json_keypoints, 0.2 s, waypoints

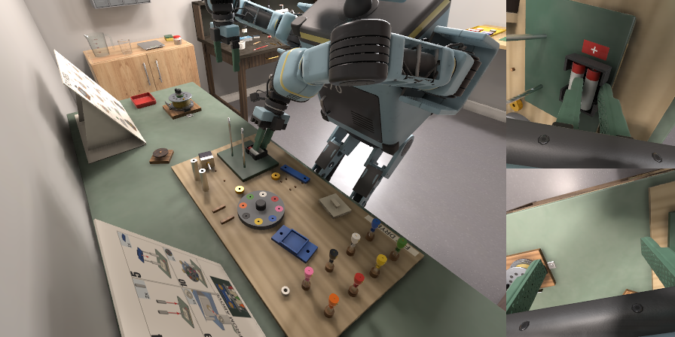R 361 -310 231, 0 0 -100, 1 100 0, 110. L 413 -46 47, 43 0 -90, -90 0 -43, 19. Base. Camera 800 510 522, -42 -65 -64, -83 56 -3
{"right": {"points": [360.9, -309.7, 351.4, 360.8, -375.1, 231.6, 362.1, -245.1, 231.2]}, "left": {"points": [362.0, -45.9, 155.6, 395.5, -46.0, 38.8, 430.9, -46.2, 55.4]}, "base": [0.0, 0.0, 0.000]}

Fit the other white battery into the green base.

{"right": {"points": [360.9, -310.1, 351.9, 361.0, -374.9, 231.8, 361.1, -244.9, 232.0]}, "left": {"points": [357.2, -46.5, 171.2, 389.6, -47.4, 54.0, 425.1, -47.4, 70.4]}, "base": [0.0, -0.1, 0.000]}
